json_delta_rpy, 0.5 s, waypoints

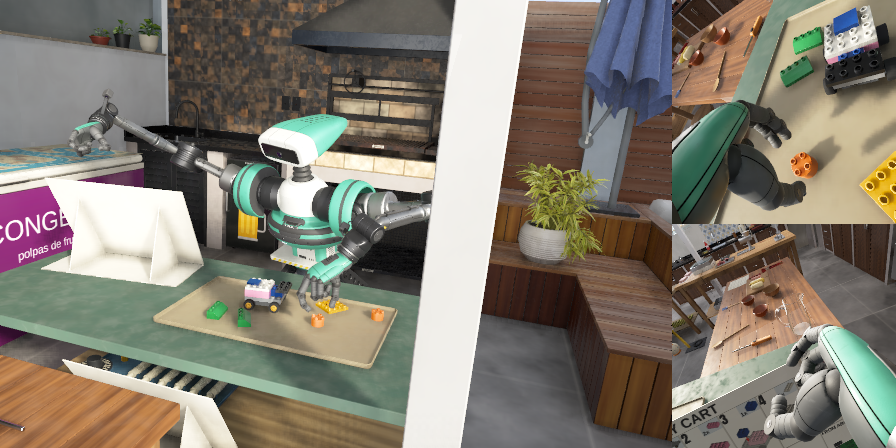R 580 -421 339, 20 80 -57, 97 -25 -1, 22, tips 16 21 106, 17 73 107, 6 44 74, -10 40 66, -22 39 59. L 524 369 59, 1 -1 -100, -79 61 -1, 50, tips 15 -13 125, 23 -79 125, 6 -77 125, -10 -40 66, -22 -39 59. Base. Camera 1514 989 568, -83 -49 -25, -52 85 7

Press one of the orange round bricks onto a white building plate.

{"right": {"position": {"x": 0.1, "y": -0.1, "z": -0.6}, "rotation": {"roll": -0.2, "pitch": 0.0, "yaw": -0.5}, "grip": 0.24, "thumb": {"thumb_x": -0.1, "thumb_y": -0.1, "thumb_z": 0.0}, "middle": {"middle_x": -0.1, "middle_y": -0.4, "middle_z": 0.1}, "ring": {"ring_x": 0.0, "ring_y": 0.0, "ring_z": 0.1}, "little": {"little_x": 0.2, "little_y": 0.0, "little_z": -0.6}}, "left": {"position": {"x": -0.6, "y": 0.5, "z": -11.7}, "rotation": {"roll": 0.0, "pitch": 0.0, "yaw": -0.4}, "grip": 0.40, "thumb": {"thumb_x": 0.0, "thumb_y": -6.0, "thumb_z": -0.5}, "index": {"index_x": 0.0, "index_y": 5.7, "index_z": -0.5}, "middle": {"middle_x": 0.0, "middle_y": 2.3, "middle_z": 0.0}, "ring": {"ring_x": -0.1, "ring_y": 0.1, "ring_z": -0.6}, "little": {"little_x": 0.1, "little_y": 0.2, "little_z": 0.0}}, "base": {"forward": 0.0, "left": -0.4, "turn_left": 0.0}}
